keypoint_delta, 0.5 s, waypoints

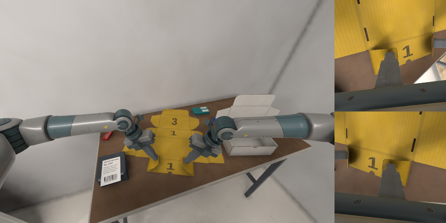R 97 569 348, -44 90 5, 89 44 -10, 0. L -60 569 366, 44 90 -5, 89 -44 -10, 0. Base. Camera 616, 0 61 79, 100 0 0

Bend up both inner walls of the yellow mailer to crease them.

R571476502517510498518507498 L431476518483510503482507503 B500500500
